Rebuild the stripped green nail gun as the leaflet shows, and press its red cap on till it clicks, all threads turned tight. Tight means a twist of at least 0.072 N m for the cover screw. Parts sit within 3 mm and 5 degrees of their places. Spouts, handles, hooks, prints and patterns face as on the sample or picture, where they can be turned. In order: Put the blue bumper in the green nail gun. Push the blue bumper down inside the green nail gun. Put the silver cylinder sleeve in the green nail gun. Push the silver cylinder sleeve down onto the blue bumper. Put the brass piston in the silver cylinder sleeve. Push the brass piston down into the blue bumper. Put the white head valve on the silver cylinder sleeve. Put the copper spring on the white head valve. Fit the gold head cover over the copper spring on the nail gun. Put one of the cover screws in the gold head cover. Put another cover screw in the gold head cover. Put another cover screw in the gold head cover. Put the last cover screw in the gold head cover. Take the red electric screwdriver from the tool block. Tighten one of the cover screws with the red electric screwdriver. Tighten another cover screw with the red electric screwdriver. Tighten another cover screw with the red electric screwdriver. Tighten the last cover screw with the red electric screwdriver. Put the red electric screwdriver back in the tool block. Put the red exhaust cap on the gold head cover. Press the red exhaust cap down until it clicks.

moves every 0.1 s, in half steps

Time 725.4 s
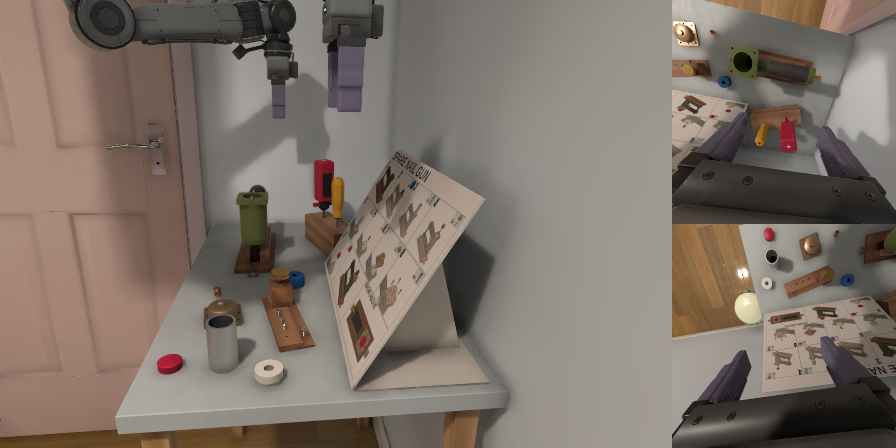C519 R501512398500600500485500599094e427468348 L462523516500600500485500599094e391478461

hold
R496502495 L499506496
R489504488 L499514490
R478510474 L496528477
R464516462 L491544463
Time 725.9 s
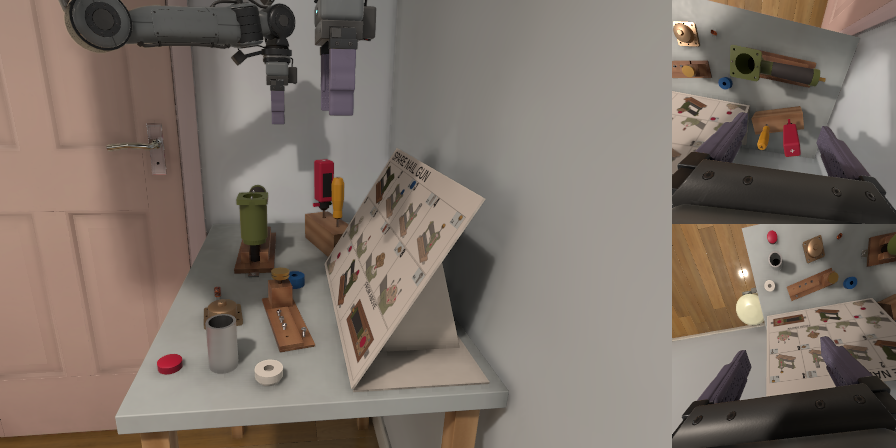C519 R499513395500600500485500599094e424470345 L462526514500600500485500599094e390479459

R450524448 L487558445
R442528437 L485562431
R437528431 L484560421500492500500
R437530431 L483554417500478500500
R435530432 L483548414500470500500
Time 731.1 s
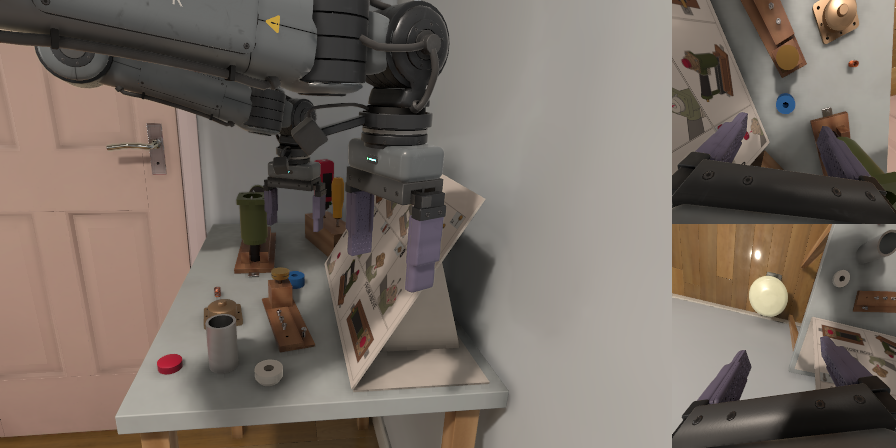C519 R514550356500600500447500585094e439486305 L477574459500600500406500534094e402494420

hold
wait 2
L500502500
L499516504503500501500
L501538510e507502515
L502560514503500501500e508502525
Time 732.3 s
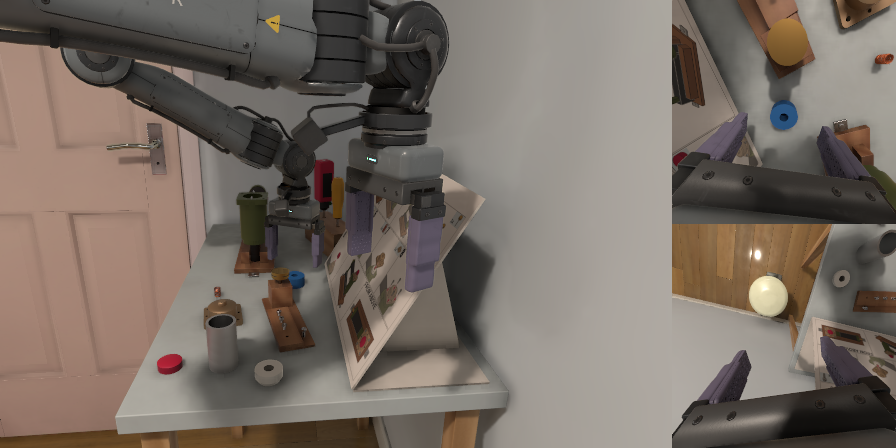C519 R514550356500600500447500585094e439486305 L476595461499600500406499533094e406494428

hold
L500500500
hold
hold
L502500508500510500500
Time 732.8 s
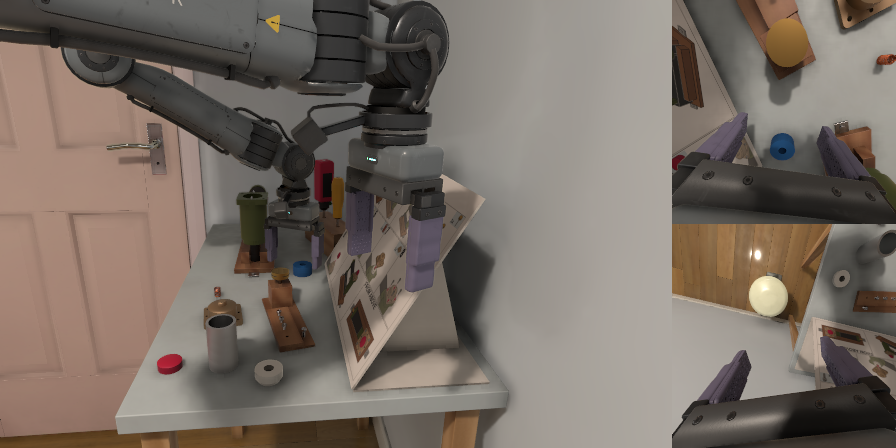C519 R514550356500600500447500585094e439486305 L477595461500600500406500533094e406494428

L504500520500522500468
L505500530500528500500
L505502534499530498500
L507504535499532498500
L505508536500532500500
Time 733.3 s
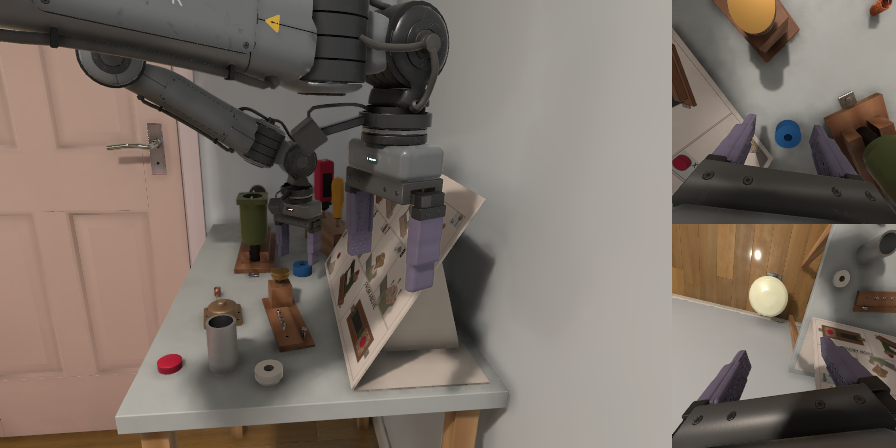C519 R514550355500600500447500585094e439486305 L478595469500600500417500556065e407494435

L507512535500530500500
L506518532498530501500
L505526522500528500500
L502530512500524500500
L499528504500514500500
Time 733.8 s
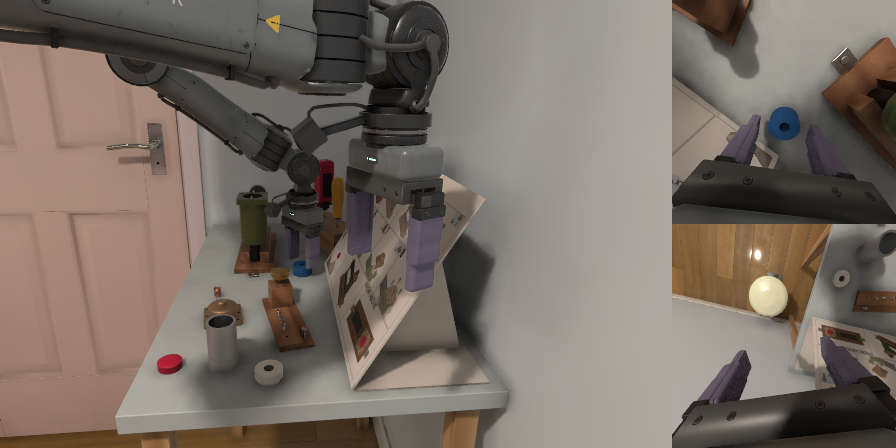C519 R514550355500600500447500585094e439486305 L479601476500600500436500577062e414493444

L501522502
L500512500
hold
hold
L500500500500500500474
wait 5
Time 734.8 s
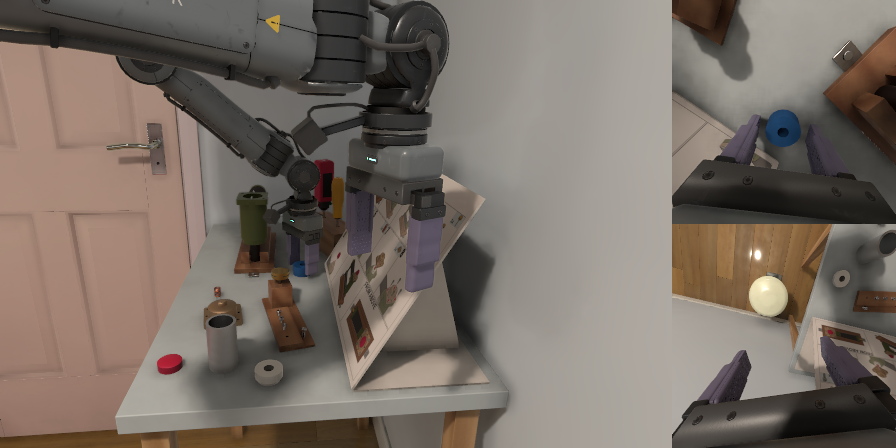C519 R514550356500600500447500585094e439486305 L479604476500600500438500578062e416492446

hold
hold
hold
hold
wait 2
L500490500500498500490
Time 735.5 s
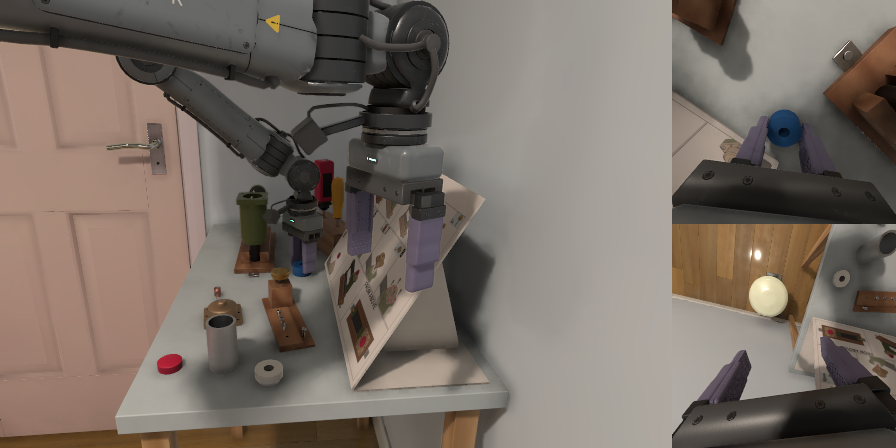C519 R514550356500600500447500585094e439486305 L479604476500600500438500578042e416492446

L500476500500496500500
L500456500500490500500
L500438500500484500500
L500420500500482500500
L500408500500482500500
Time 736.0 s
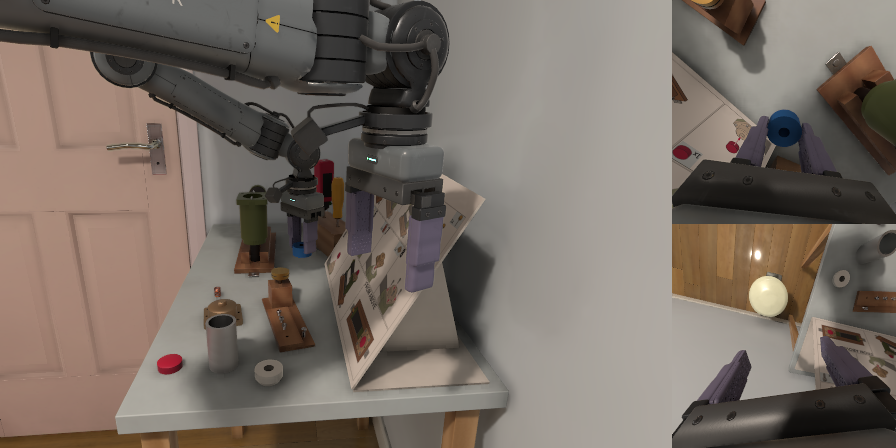C519 R514551355500600500447500585094e439486305 L479590476501600500429500571042e407494440

L496404501498480501500
L492404502498480501500
L479408507501480502500
L462414512501480502500
L443428518500480500500
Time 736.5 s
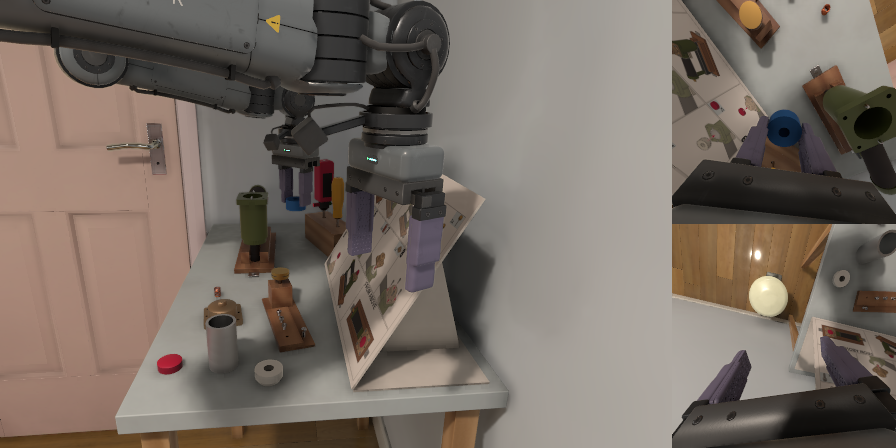C519 R514550356500600500447500585094e439486305 L474564478500600500417500556042e400494429

L432442524500480500500
L421460528499482503500
L419476528499482503500
L430496525500480500500
L445512518500480500500
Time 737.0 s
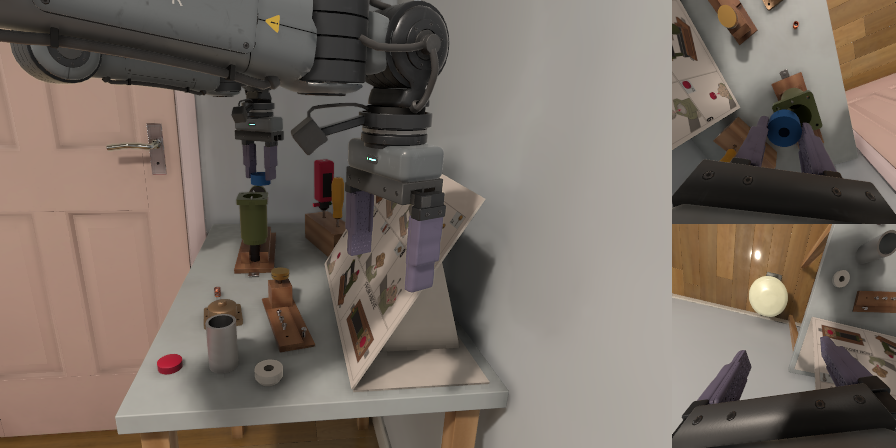C519 R514551356500600500447500585094e439486305 L454555485501600499408501539042e395493417

L470520510501486502500
L489520504501492502500
L499512503
hold
hold
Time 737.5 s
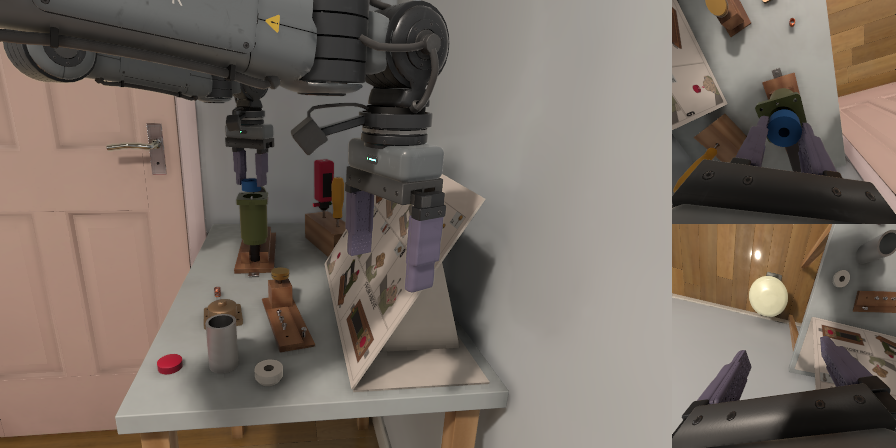C519 R514550355500600500447500585094e439486305 L450558486500600499405500533042e394493417

hold
L500502500
L502506499
L502510499
L503510501
L501510502
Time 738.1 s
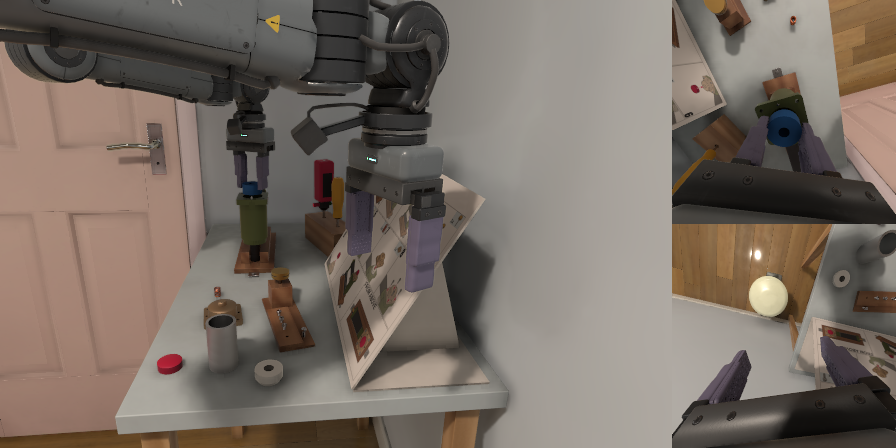C519 R514551356500600500447500585094e439486305 L450560487500600500405500533042e394493418

L500510500
L499510498
L500510500
L500512500
L500512500
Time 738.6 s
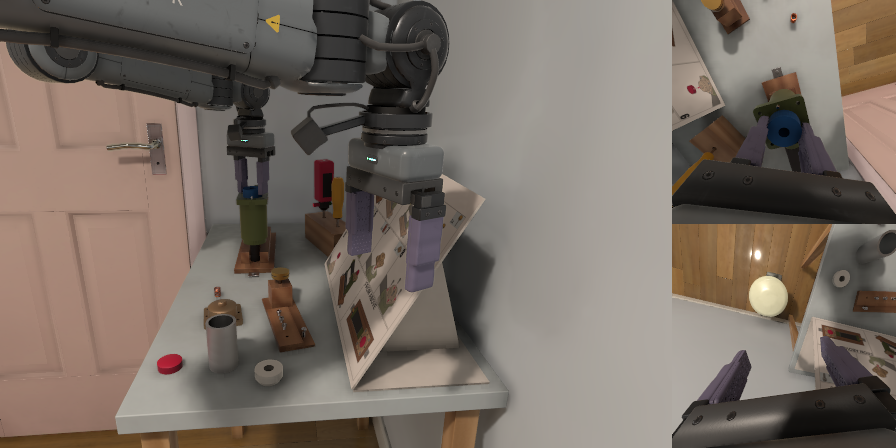C519 R514550356500600500447500585094e439486305 L450563487500600500405500533042e393493418

L499510498500498500500
L499508498
L500500500500500500510
hold
hold
hold
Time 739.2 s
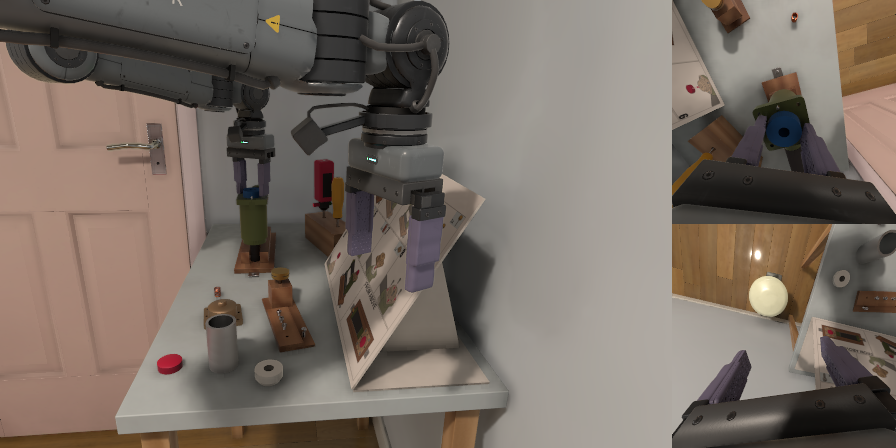C519 R514551356500600500447500585094e439486305 L450564487500600500405500532047e393493418

hold
hold
L500490500
L504480499
L518480492
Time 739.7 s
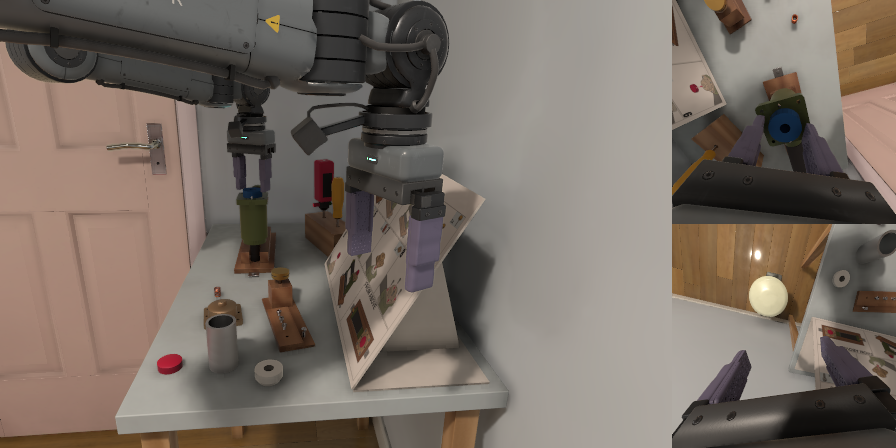C519 R514550356500600500447500585094e439486305 L451561487500600500405500532052e394493418

L533484485
L534496487
L524510490
L513522496500502500500
L506528498
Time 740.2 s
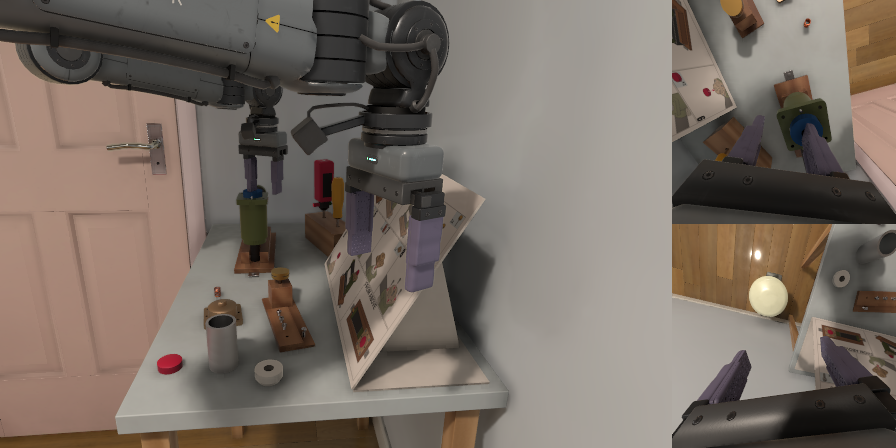C519 R514550356500600500447500585094e439486305 L457562484499600500405500533052e394493421

L502530499
L502532499
L502534499
L502536499
L502534499
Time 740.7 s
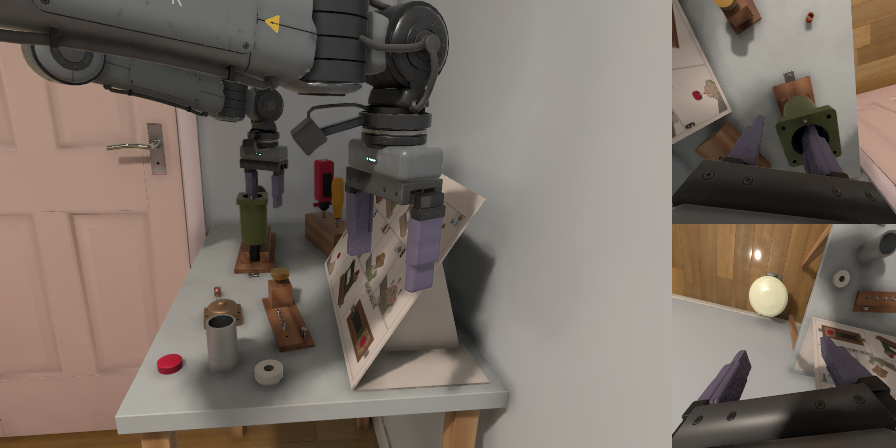C519 R514551356500600500447500585094e439486305 L458570484499600500405499532052e394493423

L499534498
L501534497
L501534497
L499534498
L499536498
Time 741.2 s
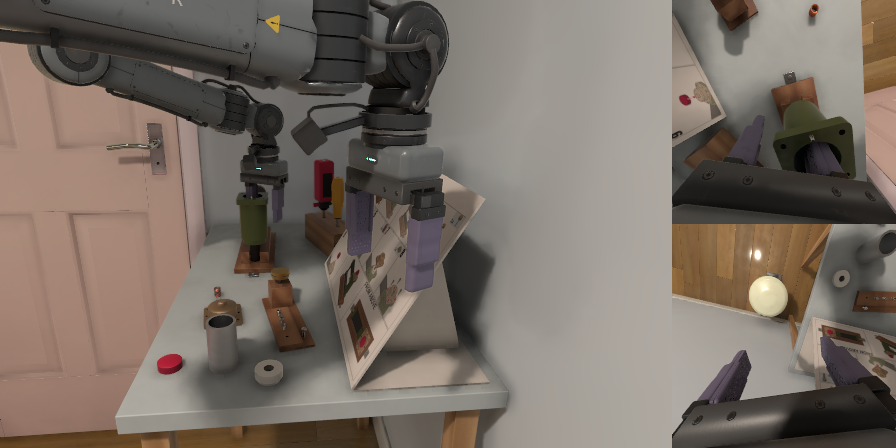C519 R514551356500600500447500585094e439486305 L457578484499600500405499533052e395494425

L499536498
L499534498
L499530498
L499526498
L499518498
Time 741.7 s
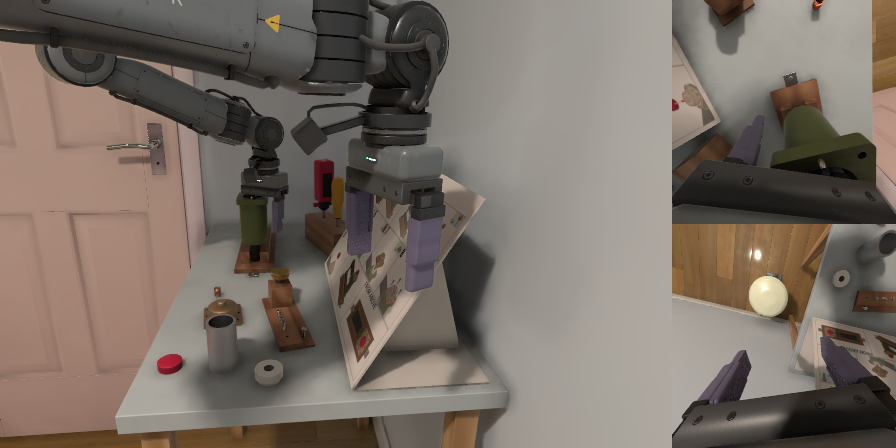C519 R514551356500600500447500585094e439486305 L457584484499600500405499533052e396494427

hold
hold
L502494499
L502474499
L502454499
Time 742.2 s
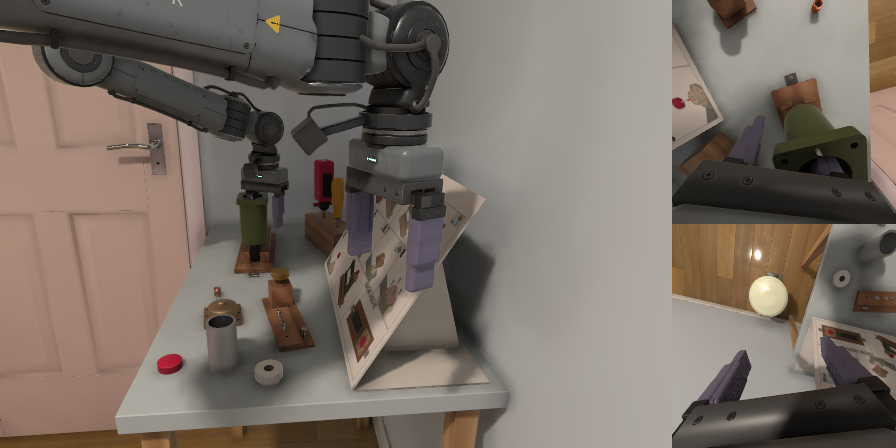C519 R514550356500600500447500585094e439486305 L458580484500600500406500533052e396494426

L501448502
L500448500
L500448500
L500448500
L499452498
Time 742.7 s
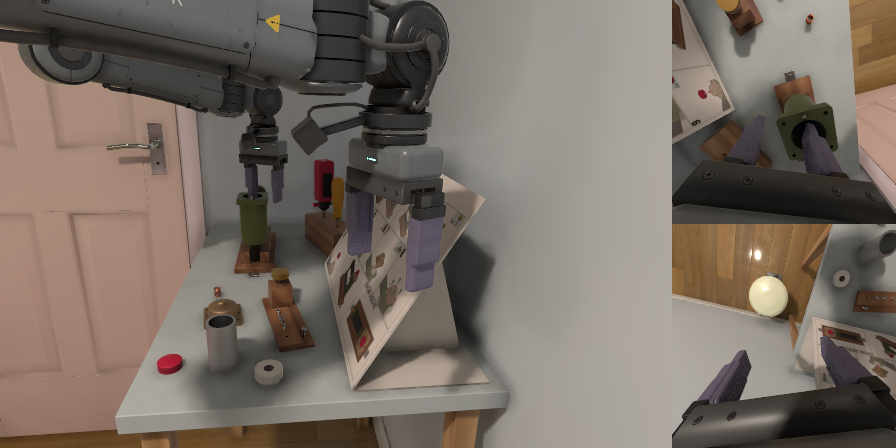C519 R514550356500600500447500585094e439486305 L458565484500600500406500533052e394493422

L500460485
L500470466500500500510
L499484437
L499494412
L499502399
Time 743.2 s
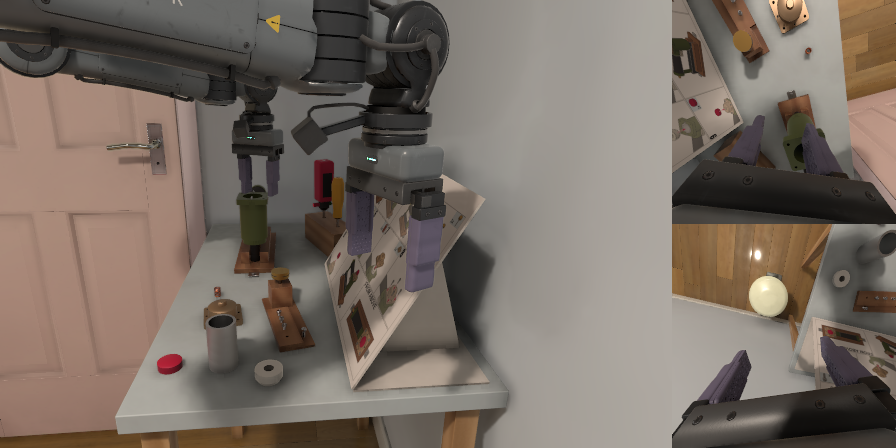C519 R514550355500600500447500585094e439486305 L457559467500600500406500533053e386491417

L500510395
L499514393
L499516393
L499520393
L499522393
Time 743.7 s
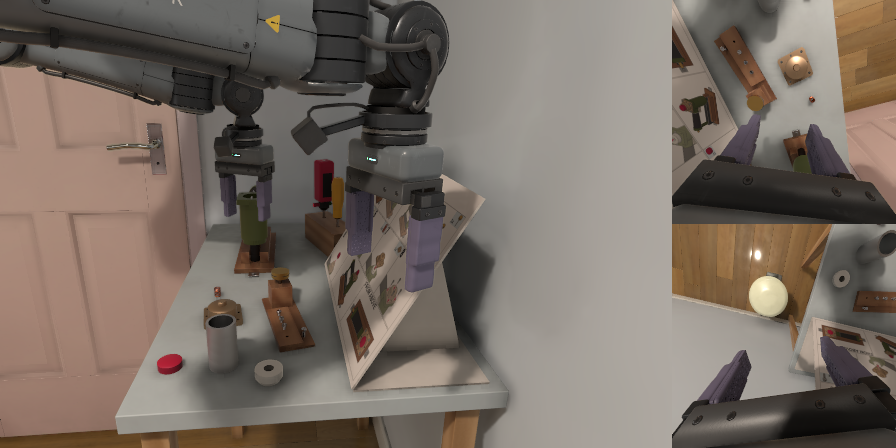C519 R514550356500600500447500585094e439486305 L457564438500600500405500533062e371487424

L499524393
L497524394
L497526394
L497530394
L498534396e540514506
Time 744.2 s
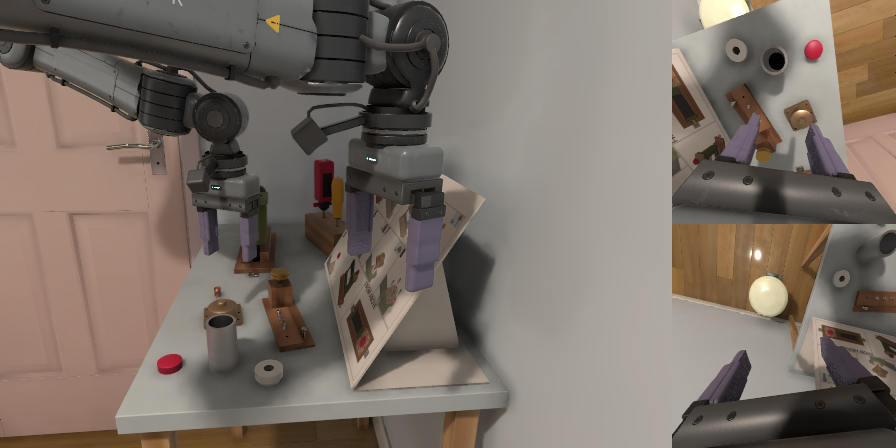C519 R514550356500600500447500585094e439486305 L456571411500600500405500533062e375489435

L499536399498502501500e544514492
L499540412
L500542427
L500536454
L500526481
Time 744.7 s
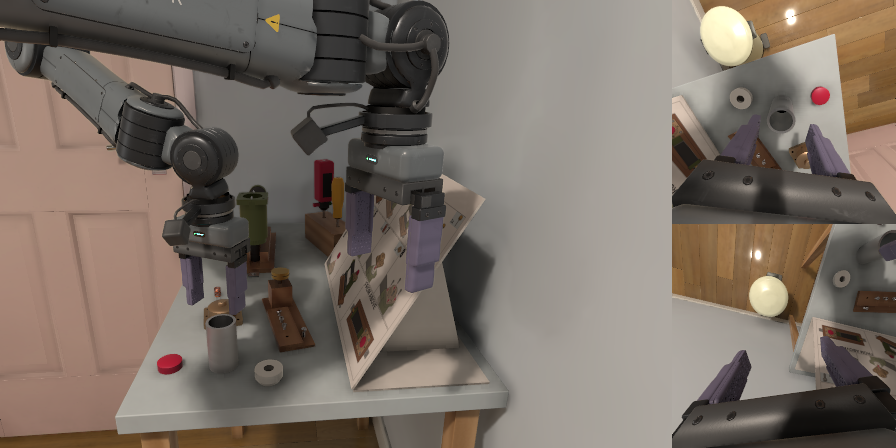C519 R514550355500600500447500585094e439486305 L456582389500600500406500533062e384492429

L499514496
hold
L500500500
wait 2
L503508501
L506516504
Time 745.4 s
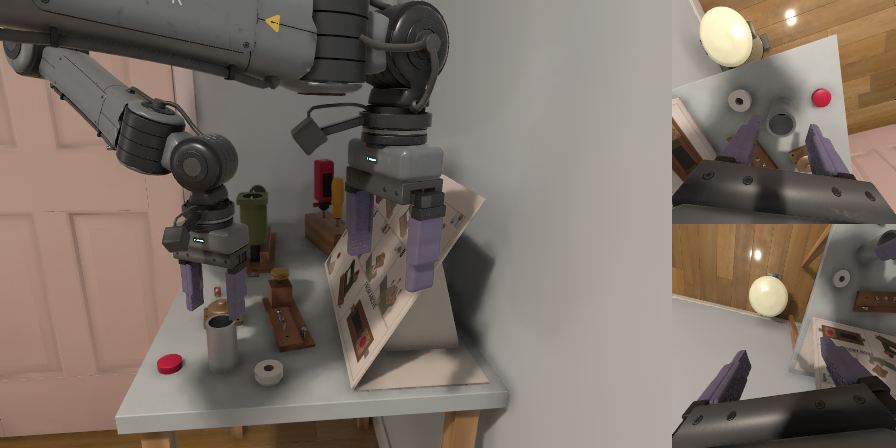C519 R514551356500600500447500585094e439486305 L456584389500600500406500533062e385492428

L506528504
L506536504
L503530501
L503520501
L500510500
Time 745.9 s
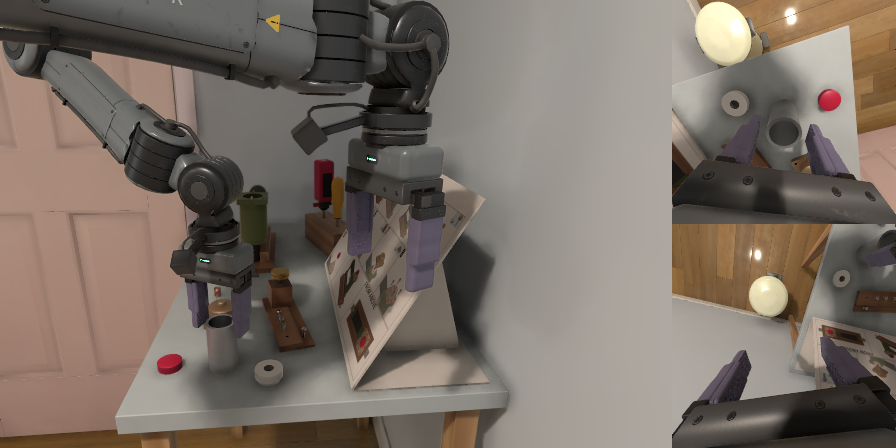C519 R514550356500600500447500585094e439486305 L457592390500600500406500533062e388492424

L500502500
hold
L500500500502500499472
hold
hold
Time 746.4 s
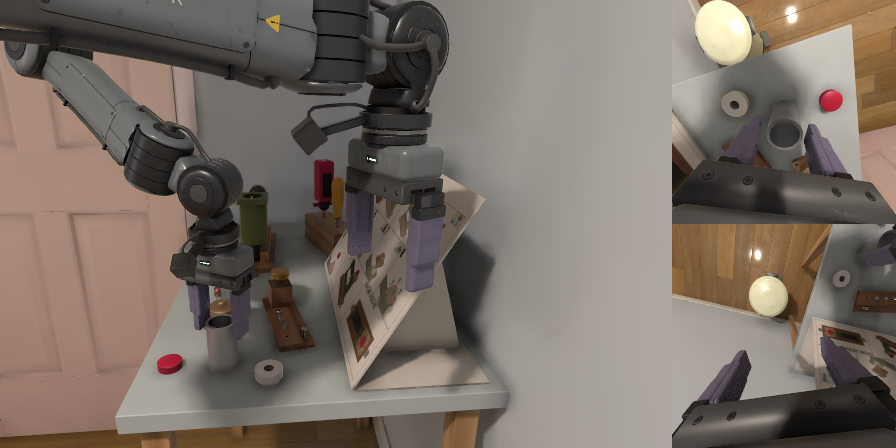C519 R514550355500600500447500585094e439486305 L457592390500600500406500533058e388492424

hold
hold
hold
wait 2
L499488503
L497476505
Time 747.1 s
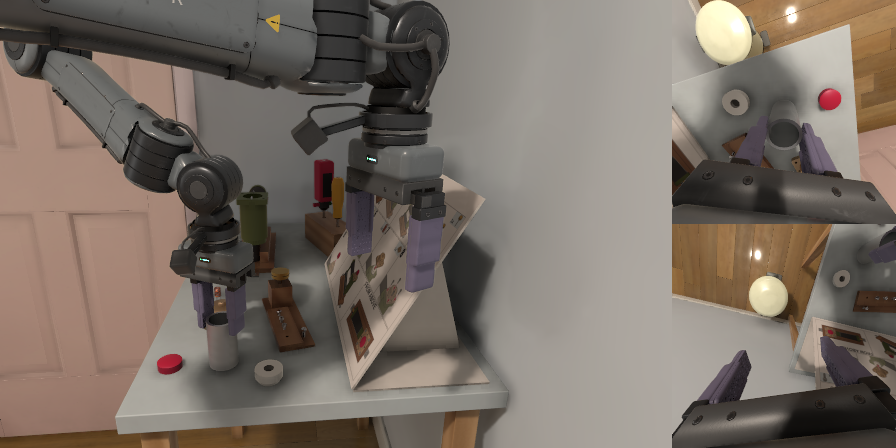C519 R514550355500600500447500585094e439486305 L457590390500600500406500533043e387492425

L499460521
L498448540
L496440564
L493438578
L494440586
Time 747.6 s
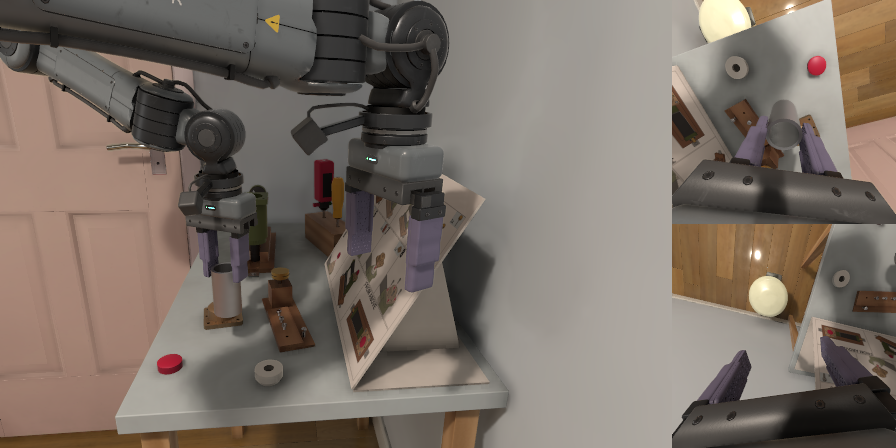C519 R514551356500600500447500585094e439486305 L456575406500600500406500533043e378490434

L493442588
L493444590
L493446590
L496448592
L495450594
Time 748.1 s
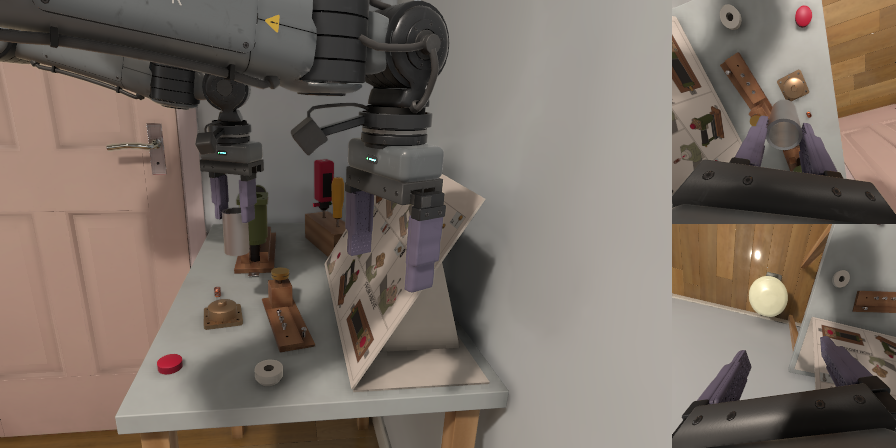C519 R514551356500600500447500585094e439486305 L454559431500600500406500533043e367485431

L495452594
L493454595
L493456597
L494458599
L496460600
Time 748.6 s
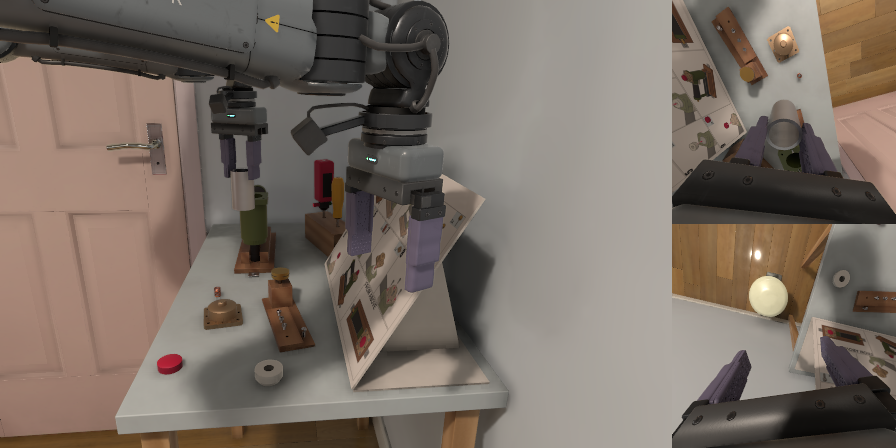C519 R514551355500600500447500585094e439486305 L452547458500600500406500533043e372486415

L496462600
L495470601e573522498
L494480599
L497496583
L499512561
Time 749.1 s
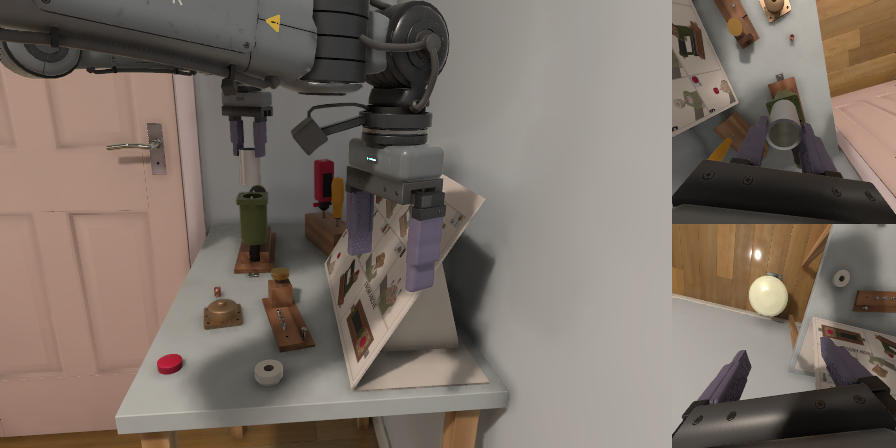C519 R514550356500600500447500585094e439486305 L450542483500600500406500533043e390491414

L498522534
L500524513
L501516502
hold
hold
hold
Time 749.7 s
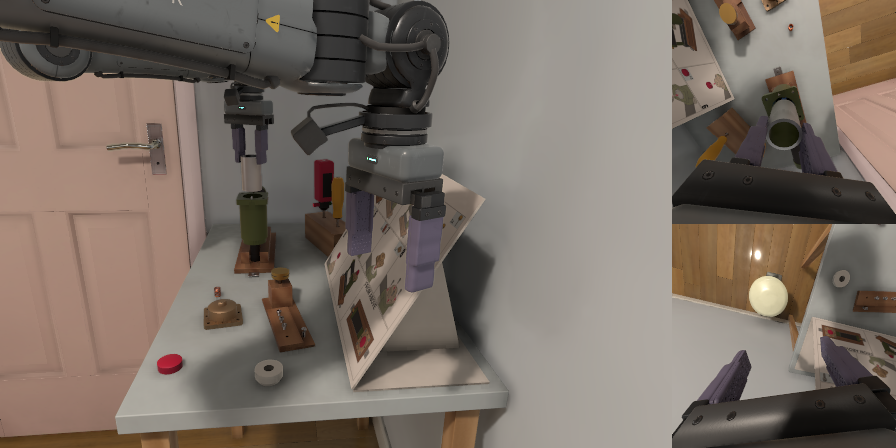C519 R514551356500600500447500585094e439486305 L450546486500600500406500533043e392492416

L502504499
L502508499
L503510501
L500510500
L500510500
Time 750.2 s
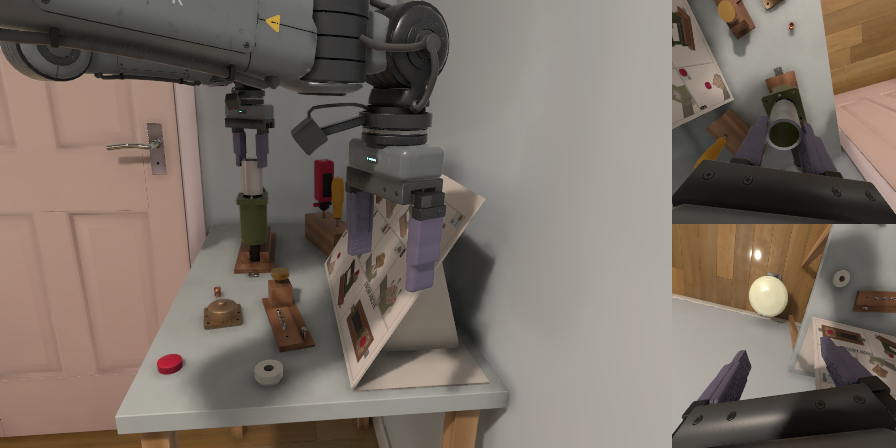C519 R514550356500600500447500585094e439486305 L450548486500600500406500533043e392492417

L500512500
L500510500
L500510500
L500512500
L499500498
hold
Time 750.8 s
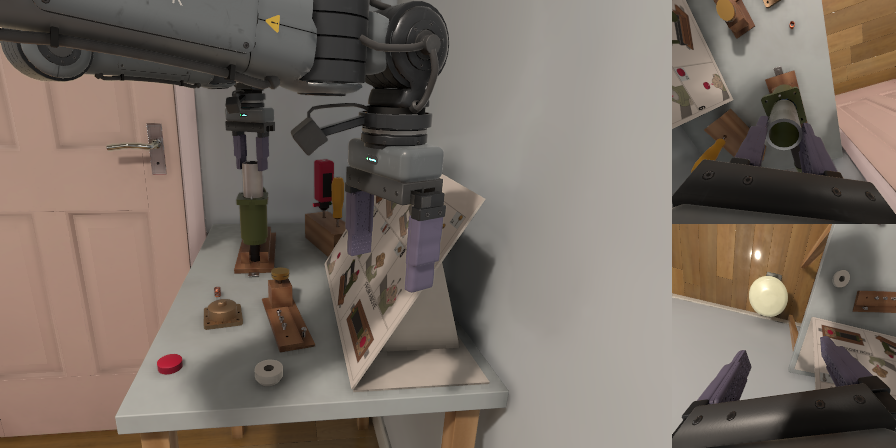C519 R514551356500600500447500585094e439486305 L450550487500600500406500533043e392492417

hold
hold
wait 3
L497500499
hold
hold
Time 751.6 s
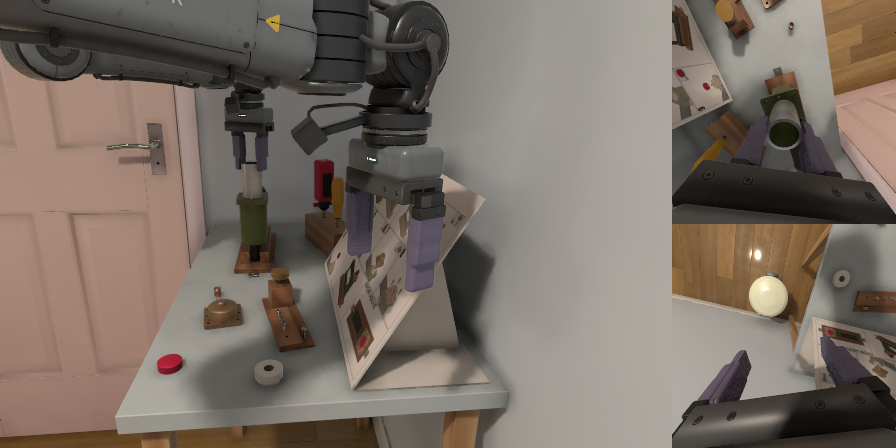C519 R514550356500600500447500585094e439486305 L450550486500600500406500533043e392492416

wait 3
L501504502
L501508502
L500510500
L499510498
L499508498
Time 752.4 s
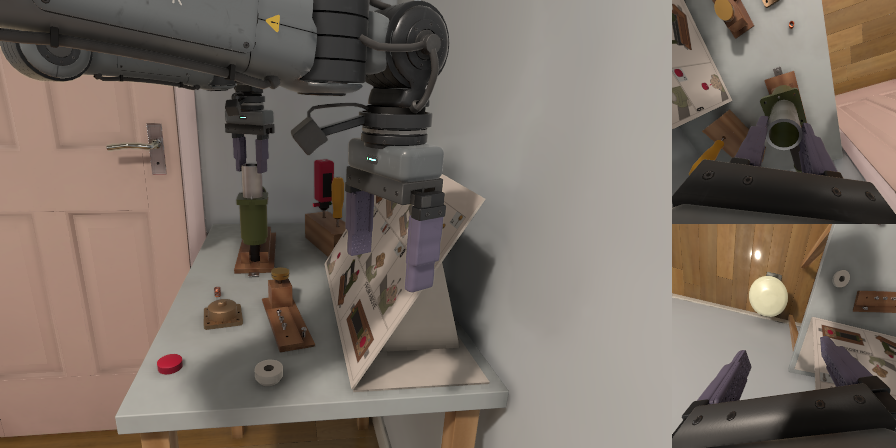C519 R514550356500600500447500585094e439486305 L450551487500600500406500533043e392492417

hold
hold
L499514498
L499520498
L499528498
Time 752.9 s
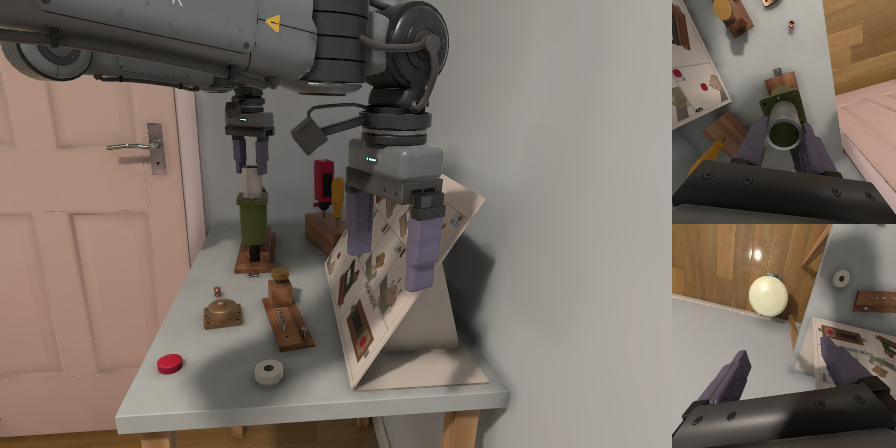C519 R514551356500600500447500585094e439486305 L450552486500600500406500533043e393492416

L499534498
L499534498
L497534497
L497536497
L499536496
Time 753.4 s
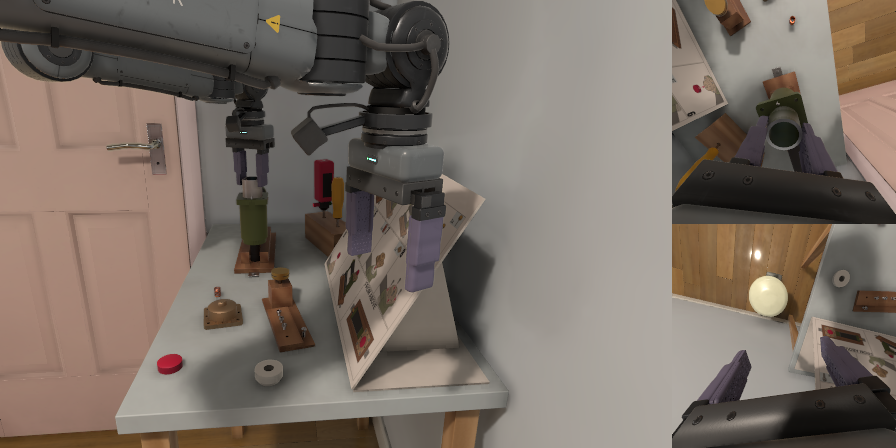C519 R514551356500600500447500585094e439486305 L450559486500600500406500533043e393492417

L499530496
L497526497
L497520497
hold
hold
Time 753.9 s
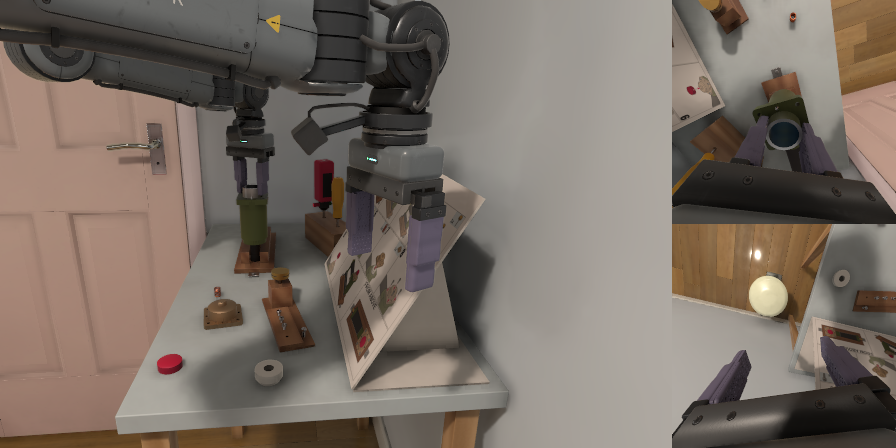C519 R514551356500600500447500585094e439486305 L450563486500600501406500533043e393492417

hold
L499504498
L500500500498500501510
L500498500498500501507
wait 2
L500498500
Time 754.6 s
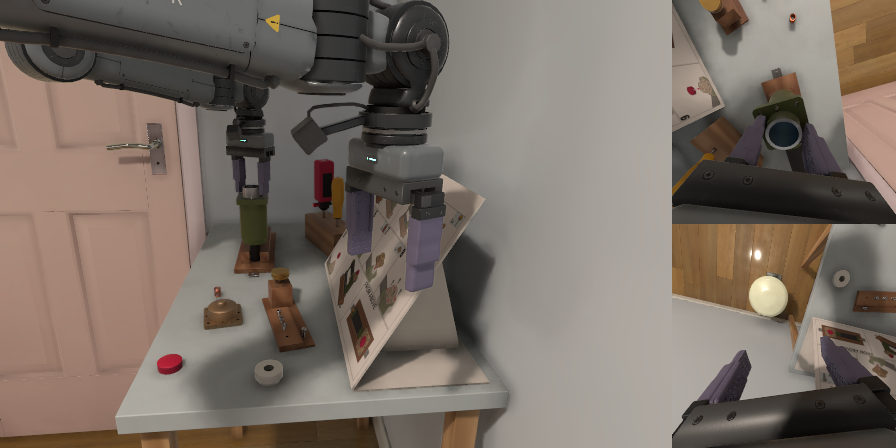C519 R514550356500600500447500585094e439486305 L450563486500600500406500533050e393493417

L500492500
L500482500
L500478500
L500480500
hold
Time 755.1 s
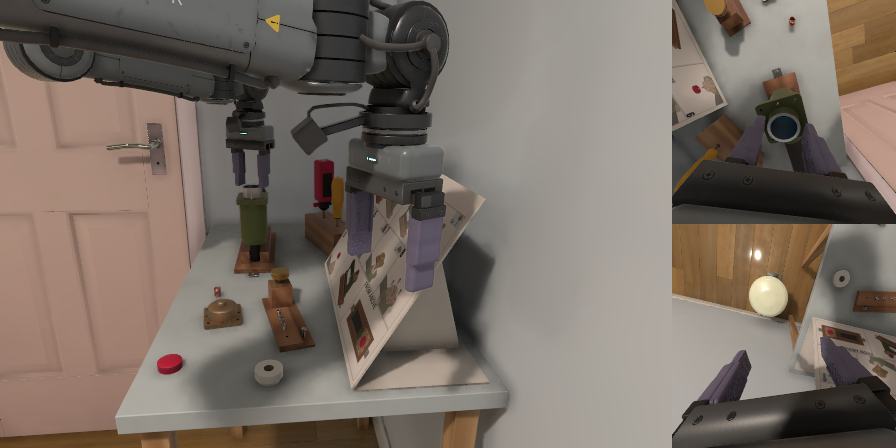C519 R514550356500600500447500585094e439486305 L450559486500600500406500533050e393492417

L500498500
L500500500500500500482
hold
hold
hold
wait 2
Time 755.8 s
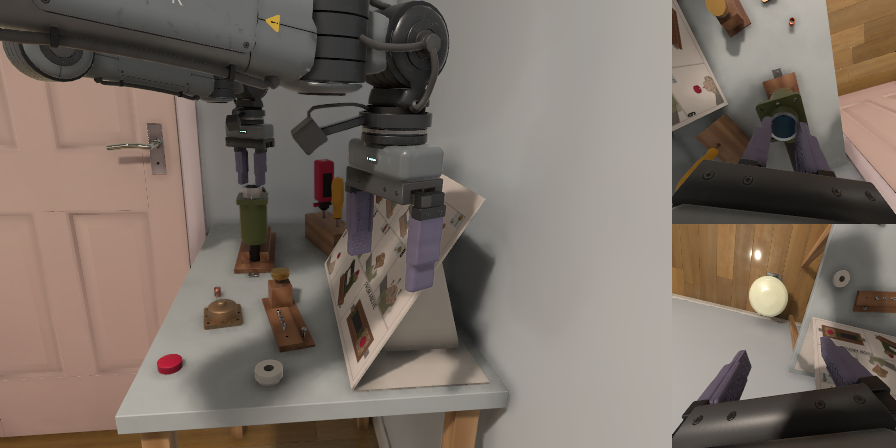C519 R514550356500600500447500585094e439486305 L450558486500600500406500533032e393492417

hold
L500506500
L500514500
L500518500
L498522501
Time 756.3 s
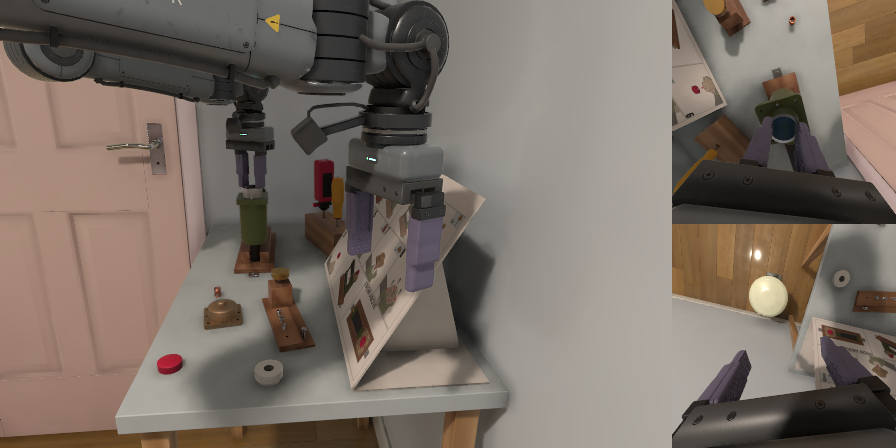C519 R514550356500600500447500585094e439486305 L450560486500600500406500533032e393492417

L497530499
L497530499
L497528499
L497524499
L497518499
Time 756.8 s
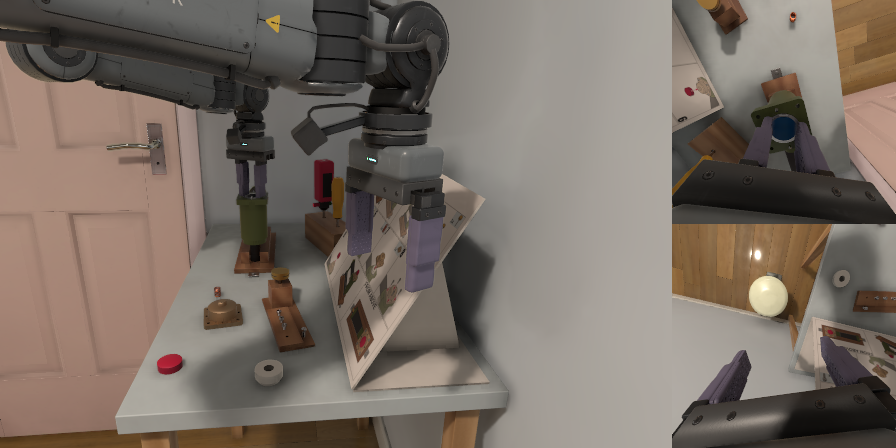C519 R514551356500600500447500585094e439486305 L450565486500600500406500534032e394493418

hold
hold
L499496498
L501476497500500500522
L508460487
L516458470
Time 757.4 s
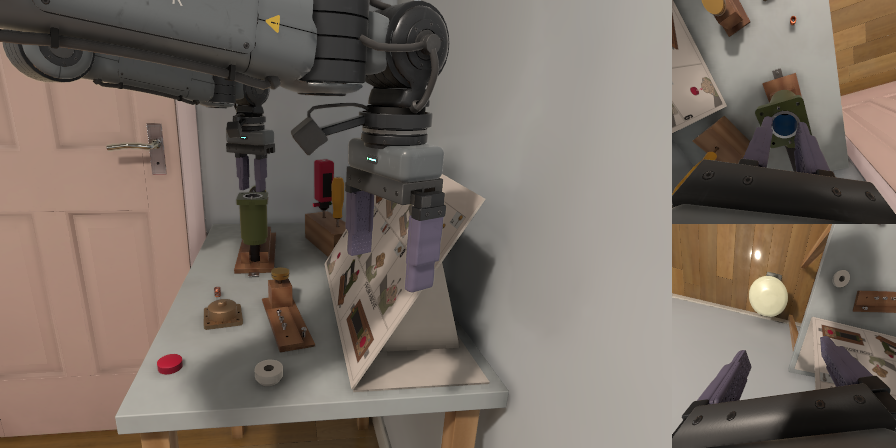C519 R514550356500600500447500585094e439486305 L451560485500600500406500534032e392492417

L526476443
L536500421
L539520412
L540532409
L541542411
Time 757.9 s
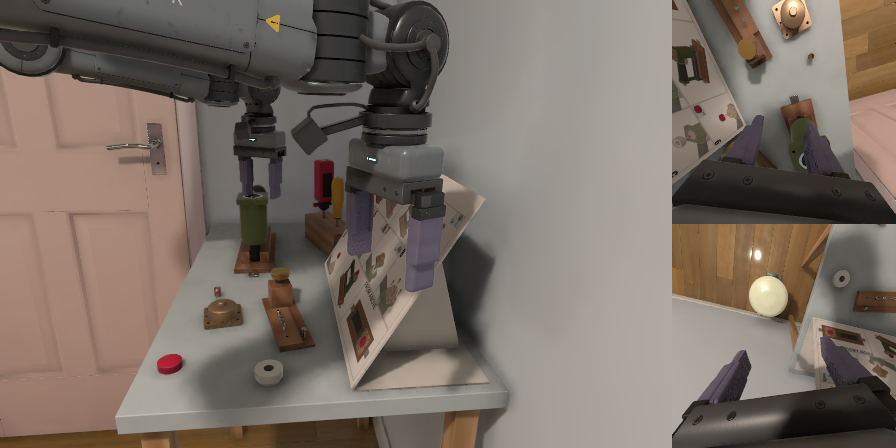C519 R514550356500600500447500585094e439486305 L460561464500600500406500533054e383491419

L541550413
L541554418
L536558423
L529562434
L523560448
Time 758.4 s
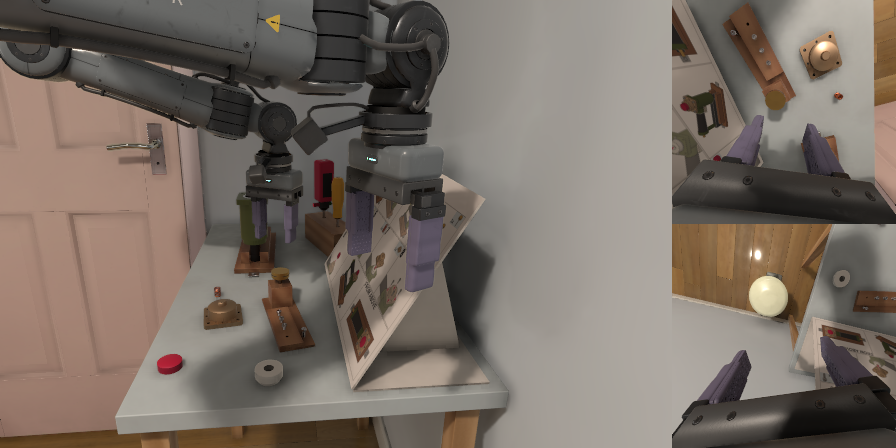C519 R514550356500600500447500585094e439486305 L470577442500600500406500534054e388492423

L514546470
L506530487
L501514497
L498504501500498500500
hold
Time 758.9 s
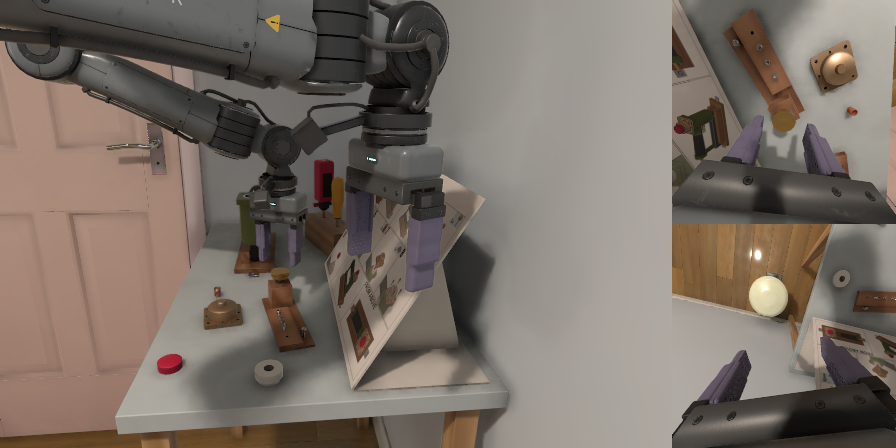C519 R514550356500600500447500585094e439486305 L472584438500600500406500533054e392493421

hold
L500506500
L500514500
L502522499
L502528499
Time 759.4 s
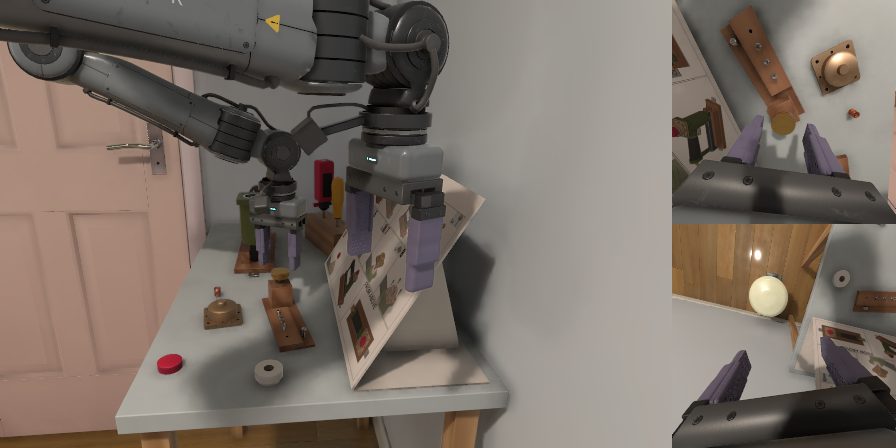C519 R514550356500600500447500585094e439486305 L472587438500600500406500533054e393493421

L500524500
L500514500
L501506502
hold
L500500500
